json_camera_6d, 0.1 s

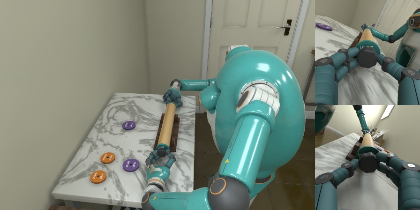R 81 -8 1324, -15 50 -85, -87 -48 -13, 30, tips 0 -23 145, 12 23 146, -12 25 147. L 19 197 980, 15 -52 84, 91 -27 -33, 30, tips 0 24 146, 12 -23 147, -12 -22 146. Base. Camera 721, -3 -86 -51
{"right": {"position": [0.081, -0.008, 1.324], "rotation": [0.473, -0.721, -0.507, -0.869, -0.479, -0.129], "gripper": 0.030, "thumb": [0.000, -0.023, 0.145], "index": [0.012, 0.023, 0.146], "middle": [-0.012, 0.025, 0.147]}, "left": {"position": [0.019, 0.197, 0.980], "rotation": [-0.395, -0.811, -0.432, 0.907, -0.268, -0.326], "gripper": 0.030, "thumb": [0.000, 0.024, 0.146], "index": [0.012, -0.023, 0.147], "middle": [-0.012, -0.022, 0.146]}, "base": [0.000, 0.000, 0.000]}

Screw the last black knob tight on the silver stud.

{"right": {"position": [0.081, -0.008, 1.325], "rotation": [0.138, -0.842, -0.521, -0.979, -0.196, 0.058], "gripper": 0.014, "thumb": [0.000, -0.008, 0.139], "index": [0.012, 0.013, 0.143], "middle": [-0.012, 0.013, 0.143]}, "left": {"position": [0.019, 0.197, 0.980], "rotation": [-0.054, -0.853, -0.520, 0.988, 0.030, -0.151], "gripper": 0.013, "thumb": [0.000, 0.001, 0.136], "index": [0.012, -0.006, 0.140], "middle": [-0.012, -0.007, 0.141]}, "base": [0.000, 0.000, 0.000]}
